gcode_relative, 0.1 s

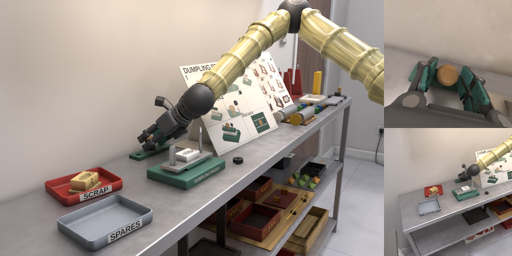R 817 -238 45, 72 -30 -63, -38 -93 0, 55. Camera 420 768 373, 25 -93 -26, -97 -26 -1

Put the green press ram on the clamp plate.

G91 G1 X0.0 Y0.0 Z0.0 A0.0 B0.0 C0.0 S14.6
